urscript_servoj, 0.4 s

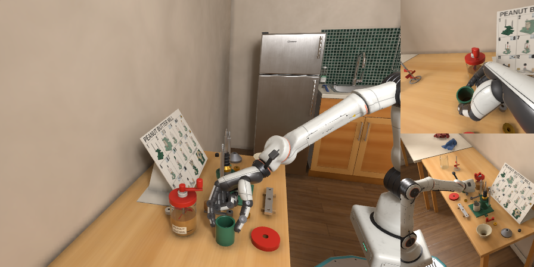R joints -20 12 110 66 19 -31, 654 344 61, 2 67 -74, 100 -4 -1, 31, tips 21 31 176, 21 102 178, 9 64 89, -14 61 80, -31 60 72. Torso joints 305. Base. Camera 545 945 568, 28 -90 -34, -96 -29 -1
servoj([-0.3424, 0.2144, 1.9275, 1.1593, 0.3352, -0.5363])
rq_move(196)
set_thumb([0.021, 0.031, 0.176])
set_index([0.021, 0.102, 0.178])
set_middle([0.009, 0.064, 0.089])
set_ring([-0.014, 0.061, 0.080])
set_little([-0.031, 0.060, 0.072])
set_torso([0.305])
set_base([0.000, 0.000, 0.0000])

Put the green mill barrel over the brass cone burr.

servoj([-0.3463, 0.0607, 1.9696, 0.8220, 0.3552, -0.1640])
rq_move(224)
set_thumb([0.023, 0.058, 0.169])
set_index([0.025, 0.075, 0.170])
set_ring([-0.014, 0.062, 0.079])
set_little([-0.030, 0.059, 0.072])
set_base([0.000, 0.000, -0.0004])
